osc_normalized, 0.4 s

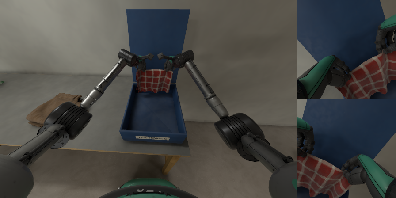R 703 -121 247, 32 15 -94, 95 -8 31, 0, tips 17 49 121, 29 56 125, 5 58 126, -12 50 119, -27 53 109. L 713 33 244, 28 -20 -94, -95 9 -30, 0, tips 18 -42 123, 22 -57 126, 4 -54 124, -12 -47 120, -28 -51 109. Base. Head 0 42. Camera 108 0 578, 70 0 -71, 0 -100 0

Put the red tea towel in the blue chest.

[-0.022, 0.001, -0.235, -0.001, -0.006, 0.001, 1.00, 0.000, 0.000, 0.000, 0.000, 0.000, 0.000, 0.000, 0.000, 0.000, 0.000, 0.000, 0.000, 0.000, 0.000, 0.000, -0.023, 0.001, -0.237, 0.000, -0.005, 0.000, 1.00, 0.000, 0.000, 0.000, 0.000, 0.000, 0.000, 0.000, 0.000, 0.000, 0.000, 0.000, 0.000, 0.000, 0.000, 0.000, 0.000, 0.000, 0.000, 0.000, 0.000]
